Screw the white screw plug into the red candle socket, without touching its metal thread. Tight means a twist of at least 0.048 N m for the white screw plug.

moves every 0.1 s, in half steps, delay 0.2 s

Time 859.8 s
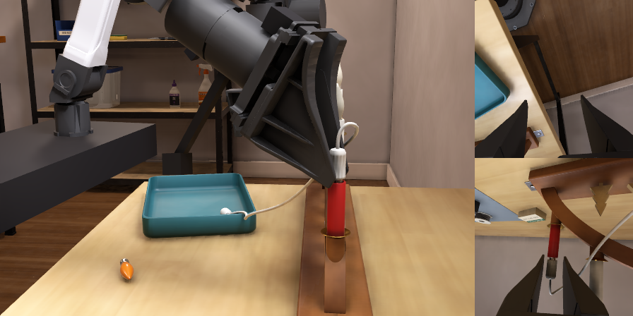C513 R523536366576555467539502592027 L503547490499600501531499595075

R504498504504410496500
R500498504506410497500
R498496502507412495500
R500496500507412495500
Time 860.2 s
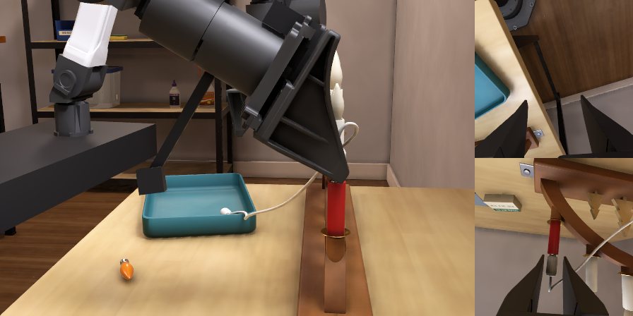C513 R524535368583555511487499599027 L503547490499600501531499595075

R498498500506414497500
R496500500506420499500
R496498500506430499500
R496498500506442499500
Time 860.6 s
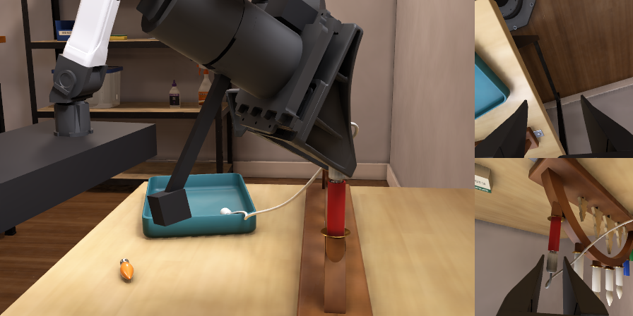C513 R523534368567552553440497580027 L503547490499600501531499595075

R498498498506454497500
R498500498504470496500
hold
R500500498
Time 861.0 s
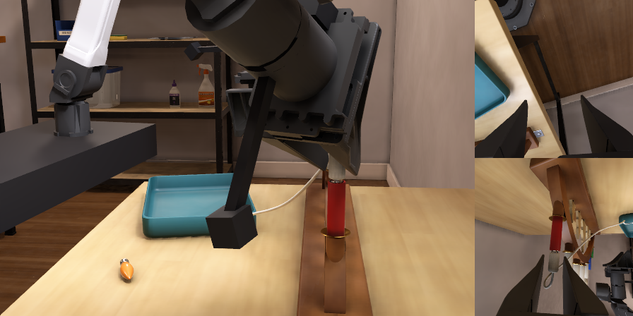C513 R523533369546550574417495555027 L503547490499600501531499595075

hold
R496516498504500504483
hold
R496520498502500504500
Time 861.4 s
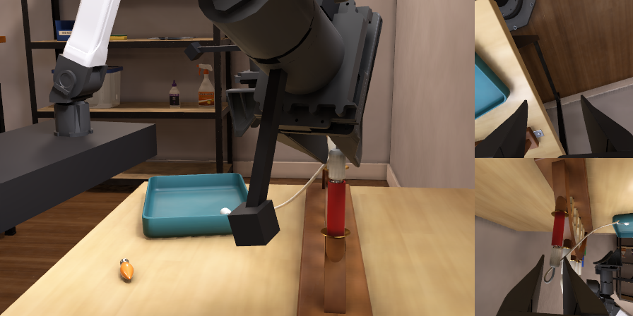C513 R523531369545548575415498552023 L503547490499600501531499595075

R496520498502500504496
hold
R500514500498512504500
R502508504496526502500
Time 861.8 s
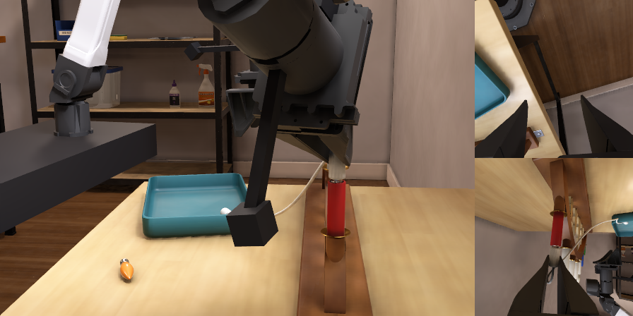C513 R523531369545548575415498552013 L503547490499600501531499595075

R500512498494544503500
R496518498493558507500
R492526497495568510500
R490528497497574510500
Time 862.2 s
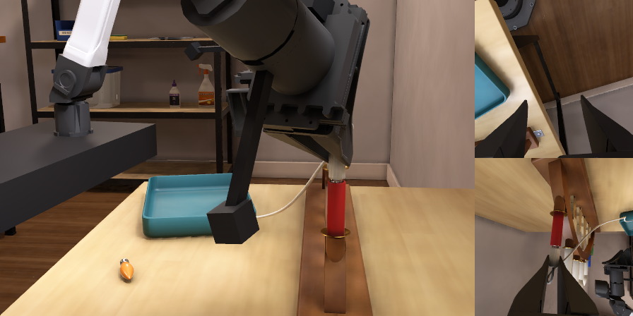C513 R525529369557548567424500565013 L503547490499600501531499595075

R488528497497578510500
R488522497497578508500
R490518497497578508500
R492514495497578506500
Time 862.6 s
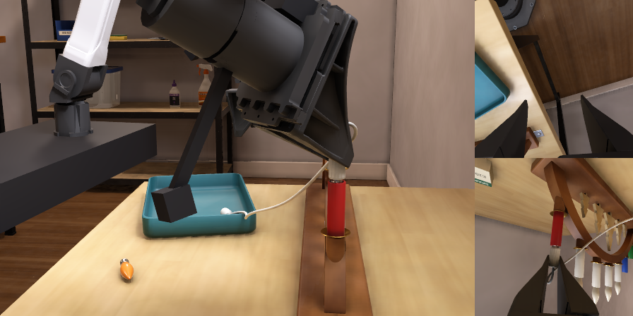C513 R525531368579550537458499591013 L503547490499600501531499595075

R496516496495578506500
R496526496495580508500
R494528497495578508500
R494526497497578506500
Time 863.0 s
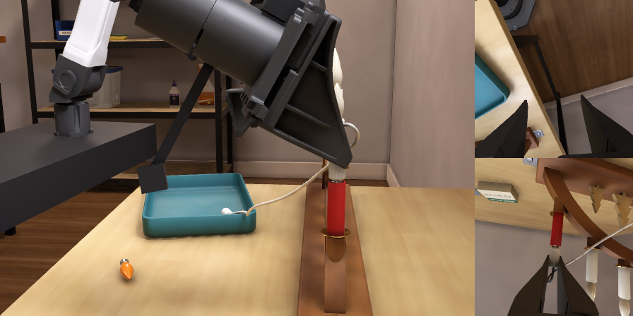C513 R525533367585553497503500600013 L503547490499600501531499595075

R492526497497572506500
R492526499497564506500
R492524501497554508500
R492524503499542508500
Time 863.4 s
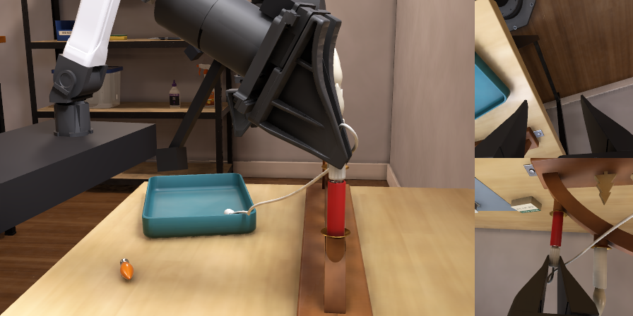C513 R525533366575552460546502589013 L503547490499600501531499595075

R492524503499526506500
hold
hold
R493526505
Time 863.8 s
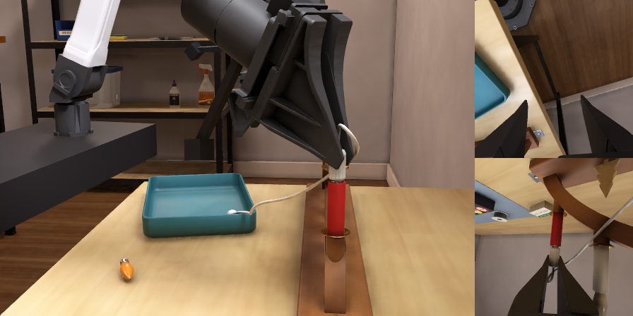C513 R524533366564551443565502576013 L503547490499600501531499595075

hold
hold
hold
hold
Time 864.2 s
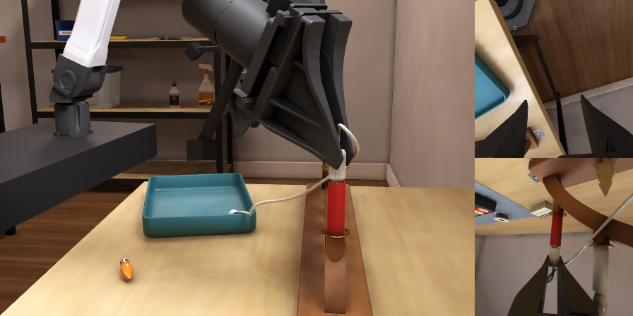C513 R524533366564551443565502576013 L503547490499600501531499595075

hold
hold
hold
R493526505501502508514
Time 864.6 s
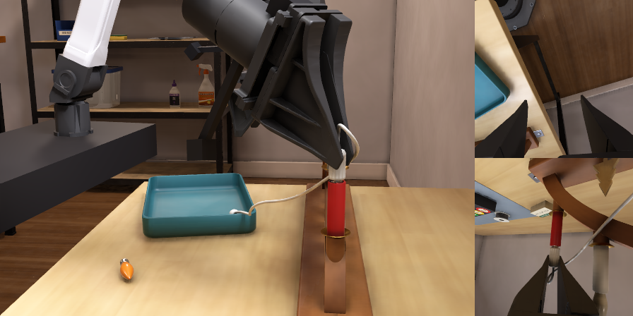C513 R524533366564551443565502576013 L503547490499600501531499595075

hold
hold
R500504504500490502500
R504488500500472496500
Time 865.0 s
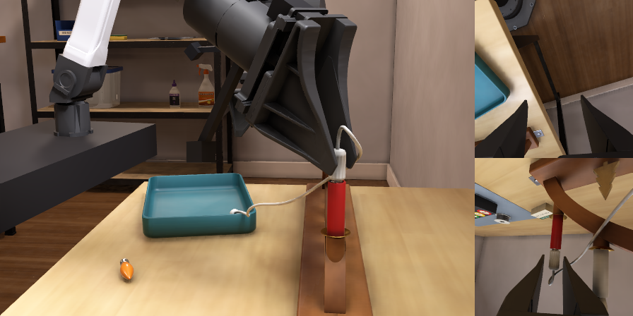C513 R523535366563553443566503575027 L503547490499600501531499595075

R504484500503452494500
R498484500505436494500
R500480498505426492500
R502478500505418492500
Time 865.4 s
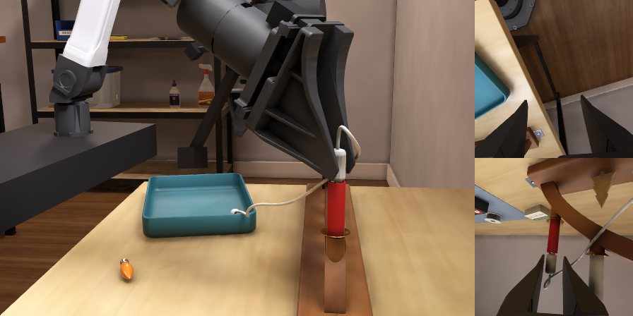C513 R524535366572554456551503586027 L503547490499600501531499595075

R502486504505414494500
R501504508504412498500
R497508508506410501500
R495506506506410499500
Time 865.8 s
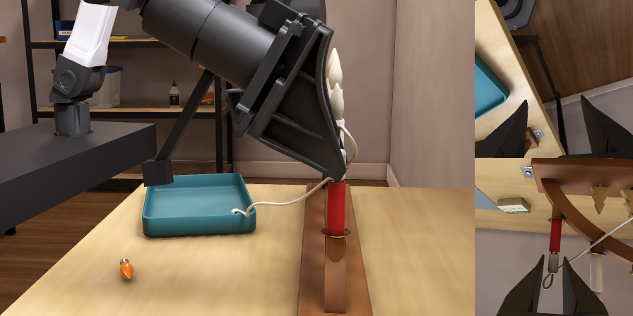C513 R524535367584554496505499600027 L503547490499600501531499595075

R496506502506412499500
R494508501506412499500
R492506501506418499500
R494502499506424499500
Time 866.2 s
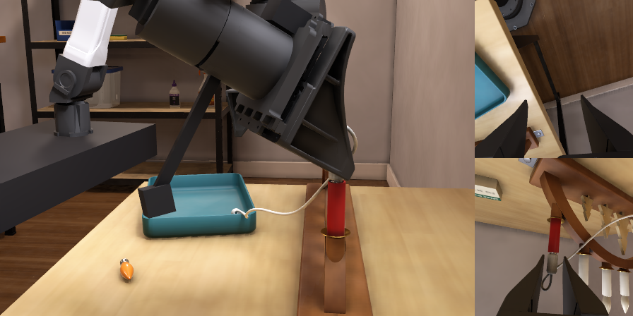C513 R524535368575552541454497589027 L503547490499600501531499595075

R494500499506438499500
R496502502506450499500
R494502501506466499500
hold
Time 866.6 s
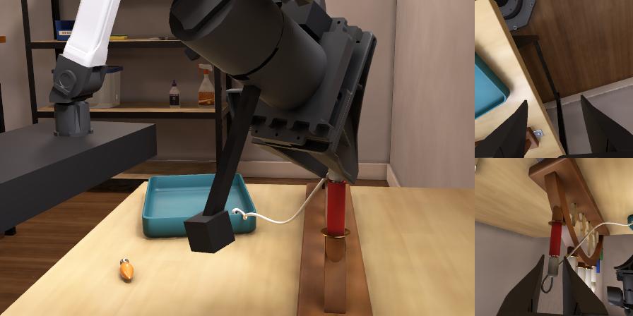C513 R523535368551551569422495562027 L503547490499600501531499595075

hold
hold
hold
hold
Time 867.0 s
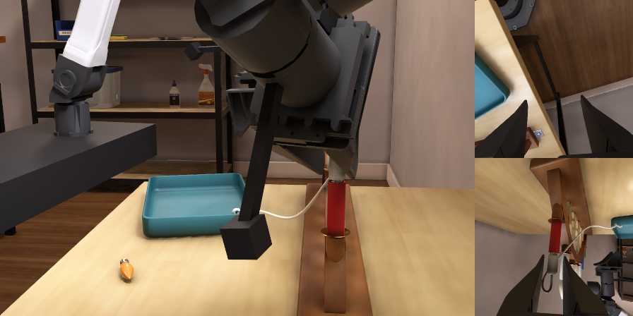C513 R522533368545549575415496553027 L503547490499600501531499595075

R498514500504498502483
hold
hold
hold
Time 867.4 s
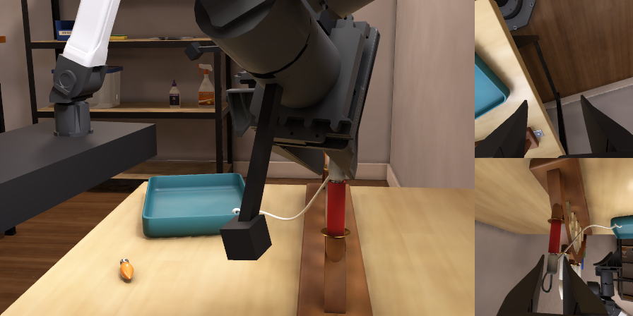C513 R523533368545549575415497553013 L503547490499600501531499595075

hold
R496508504500508504496
R497504506498522504500
R498504502494540503500
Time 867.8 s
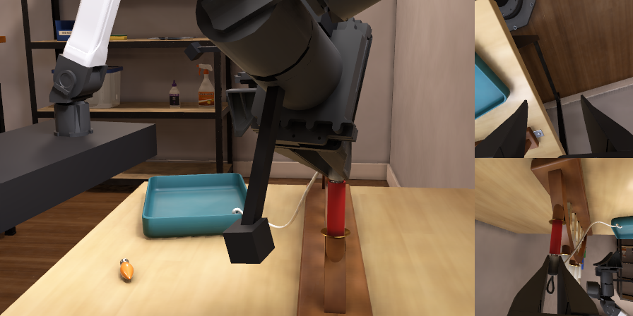C513 R523533369545549575415497553013 L503547490499600501531499595075

R496510502493554505500
R494514501495564508500
R492516501497570508500
R492512499497574506500
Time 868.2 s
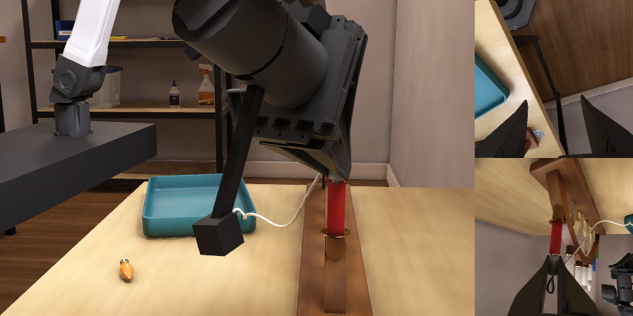C513 R524532369561549562429499571013 L503547490499600501531499595075

R494508499497578506500
R496502498498578504500
R498496496496580502500
R500500496496578502500
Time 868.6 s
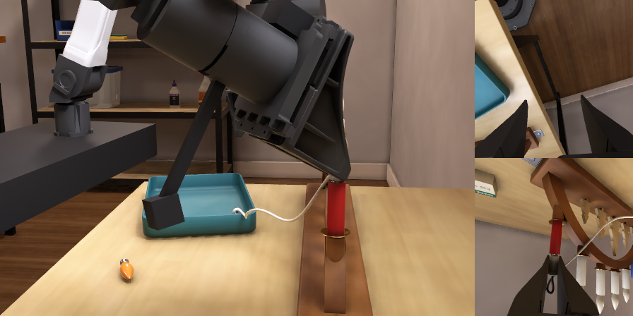C513 R524535368580552530466498594013 L503547490499600501531499595075

R502510496496578504500
R502512496494578503500
R502510496494578503500
R500508496494574503500
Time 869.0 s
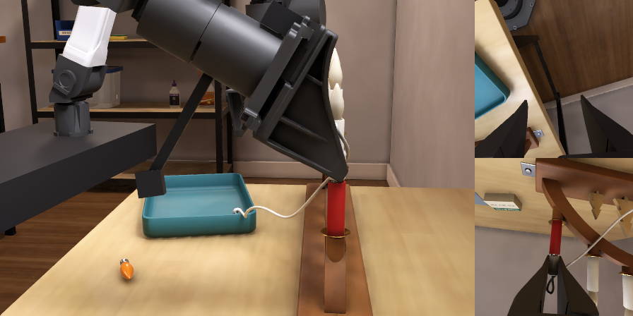C513 R524536367584554491511500599013 L503547490499600501531499595075

R498508498494568501500
R498508498494556501500
R498508498496544502500
R498506500496530502500
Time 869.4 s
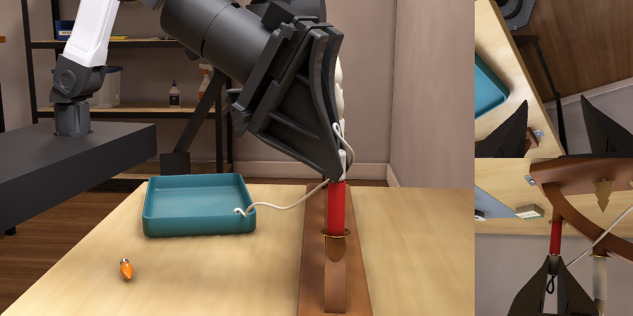C513 R524536366571554455552502585013 L503547490499600501531499595075

hold
hold
hold
R500508502498502504500
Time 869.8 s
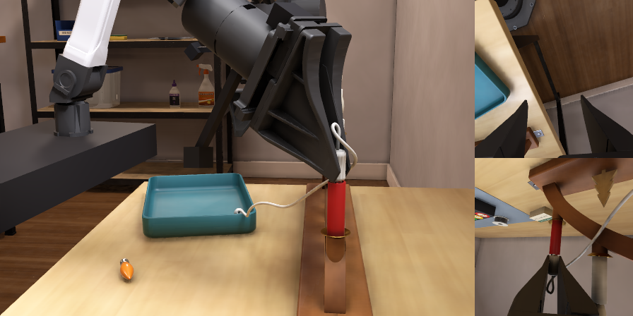C513 R524535366563553444565503576013 L503547490499600501531499595075

hold
hold
hold
hold
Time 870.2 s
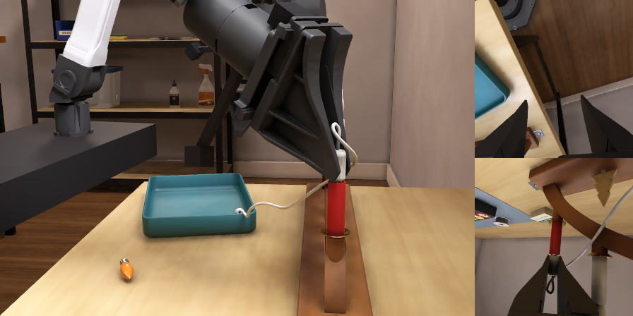C513 R524535366563554444565503576013 L503547490499600501531499595075

hold
hold
hold
hold
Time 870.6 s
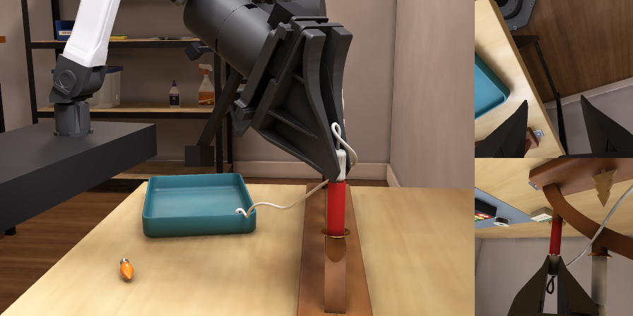C513 R524535366563554444565503576013 L503547490499600501531499595075

R500508502498502502514
hold
hold
hold
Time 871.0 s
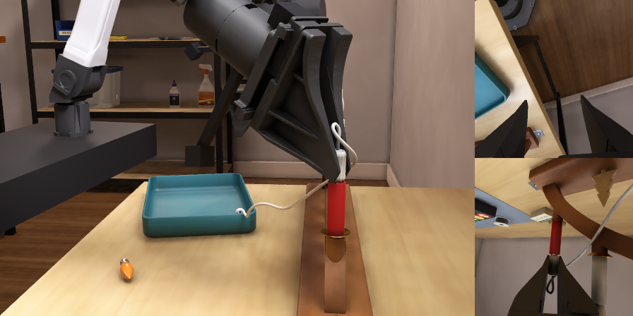C513 R524535366563553444565503576024 L503547490499600501531499595075

R500508502498498502500
R500502502500482500500
R500498500502464498500
R497494506504442498500
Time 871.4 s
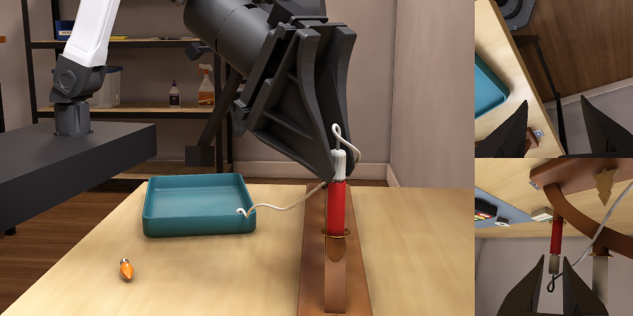C513 R524535365563553443565503576027 L503547490499600501531499595075

R498484500504432496500
R502476498505424492500
R504474500505416492500
R504486504505412494500
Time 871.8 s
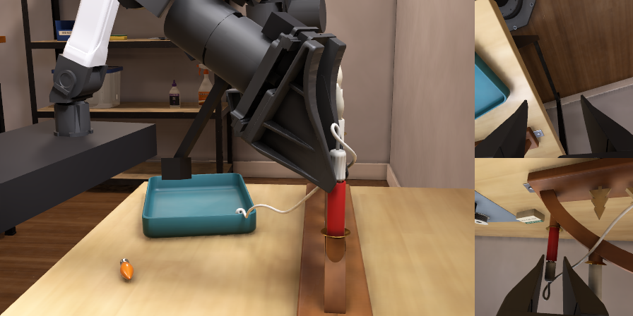C513 R523537367577556468537502593027 L503547490499600501531499595075

R504498504504410498500
R500498504506410499500
R498496502506412497500
R500494500507412495500
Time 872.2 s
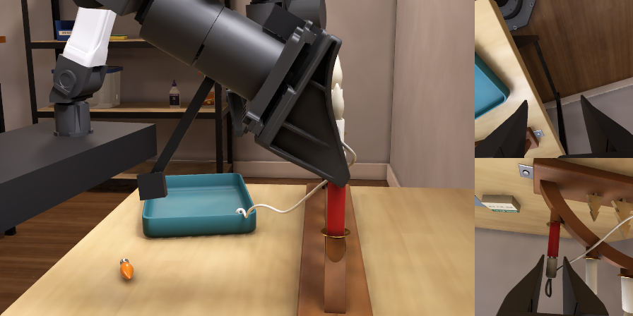C513 R524536368583555513486498599027 L503547490499600501531499595075

R496498500508414497500
R496498502508422497500
R494498499508432497500
R494498499506444497500
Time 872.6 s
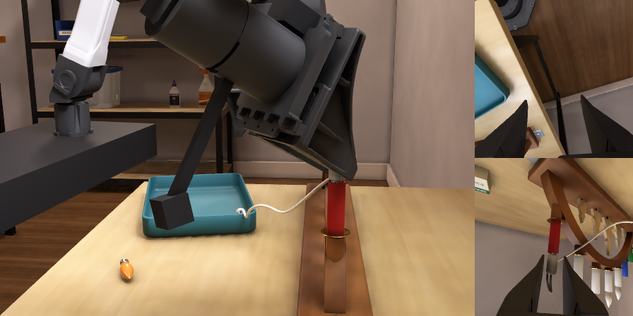C513 R524534369566552554438496579027 L503547490499600501531499595075

R496496500504456496483
R496498500504472498500
hold
hold
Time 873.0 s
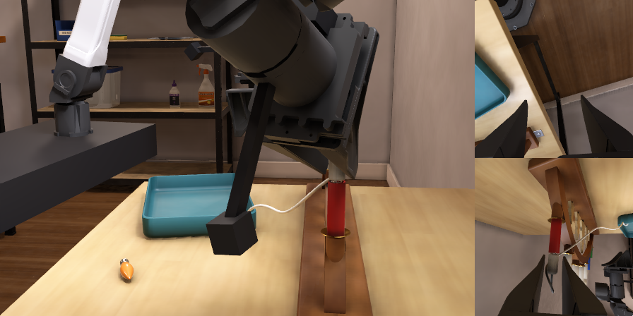C513 R522534369546550574417495555013 L503547490499600501531499595075

R500496498502500498500
R500498502500512500496
R498498504496528502500
R498502500494546501500
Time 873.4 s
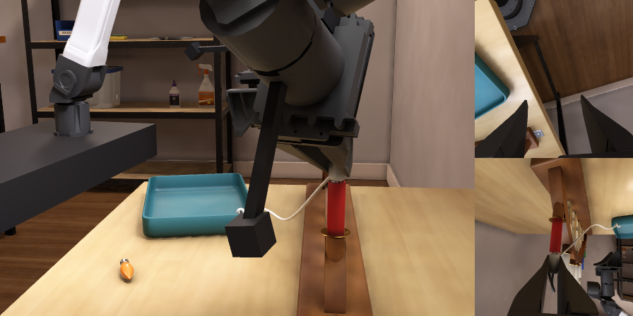C513 R523533369545549575415496553013 L503547490499600501531499595075

R494510499495558506500
R490514499497566508500
R488516499497572508500
R488512497497576506500
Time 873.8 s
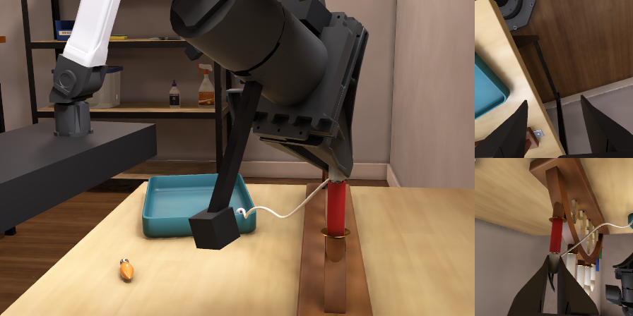C513 R525531369564549560432499573013 L503547490499600501531499595075

R490510497497578506500
R492504495498578504500
R494498495496576502500
R499504494496578504500
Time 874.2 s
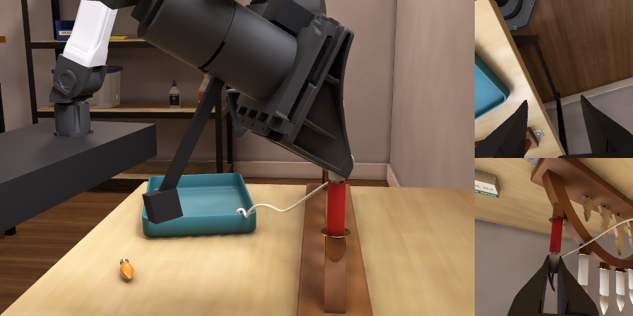C513 R524534368581552526471498596013 L503547490499600501531499595075

R501512494495578506500
R498512496495578506500
R498510496495576506500
R496508498496570504500
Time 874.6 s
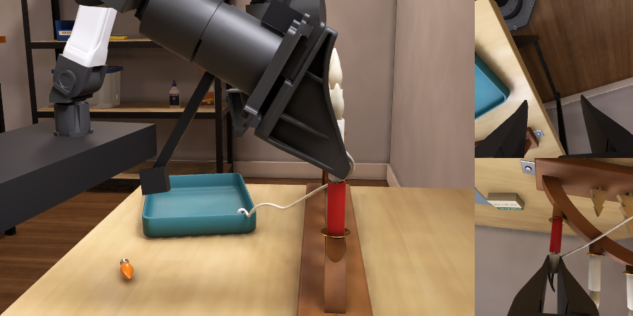C513 R525535367583553486516500599013 L503547490499600501531499595075

R496508500496564504500
R496508502496552504500
R496508502496540504500
R496508504498524502500
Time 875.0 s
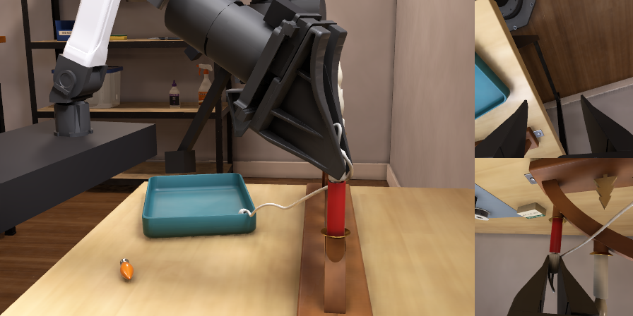C513 R524535366570554453554503584013 L503547490499600501531499595075

hold
hold
R497508506498502504500
hold
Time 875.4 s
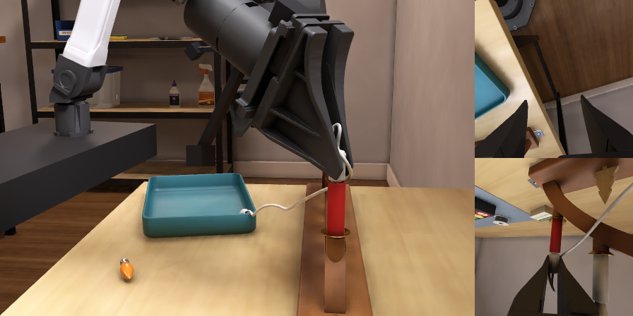C513 R524535366564553444565502576013 L503547490499600501531499595075

hold
hold
hold
hold
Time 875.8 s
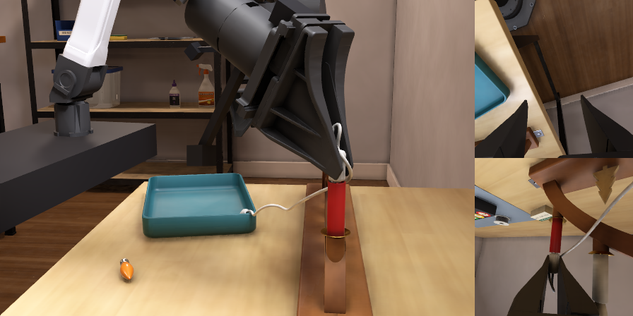C513 R524535366563553443565503576013 L503547490499600501531499595075

hold
hold
hold
hold
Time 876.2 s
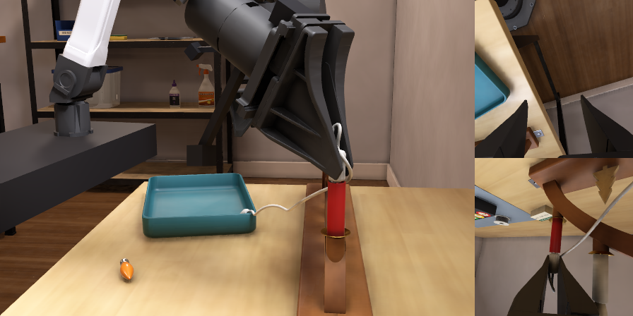C513 R524535366563553443565503576013 L503547490499600501531499595075

hold
hold
hold
hold
